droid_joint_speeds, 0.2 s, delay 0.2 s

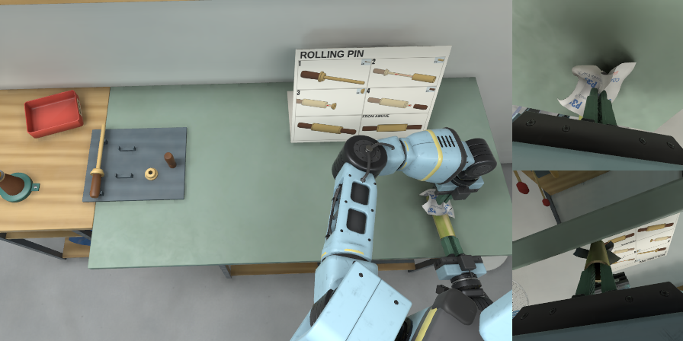R joints 16 3 -41 97 10 -17 -1, 438 95 42, 71 68 -19, -67 73 11, 11. L joints 87 30 -90 77 89 -79 -91, 510 157 58, -14 -14 -98, 69 -73 1, 3. Torso joints 490. Base. Camera -76 362 1097, 29 23 -93, 63 -78 0

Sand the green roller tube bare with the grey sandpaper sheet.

[0.00, -0.02, 0.02, -0.02, 0.06, 0.00, 0.05, 0.80, -0.01, 0.01, -0.01, 0.61, -0.13, -0.01, 0.62, 0.94, 0.000, 0.000, 0.000, 0.00]
